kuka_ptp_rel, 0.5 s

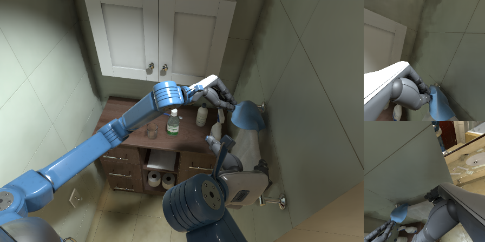R joints 116 44 -65 118 -107 101 -24, 666 -115 928, 63 63 -46, 54 -78 -33, 136, tips 21 -16 175, 30 148 177, 6 149 178, -18 150 173, -40 147 146. L joints 75 20 -32 102 27 -90 91, 879 73 849, 56 -62 -55, -80 -57 -18, 0, tips 20 -54 177, 30 -71 178, 6 -77 176, -17 -70 173, -39 -73 155. Torso joints 412. Camera 300 -259 1447, 46 47 -75, 77 -64 7

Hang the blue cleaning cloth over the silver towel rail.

L: PTP_REL {A1 -6.89, A2 1.42, A3 -2.03, A4 2.93, A5 -3.37, A6 4.58, A7 2.06}
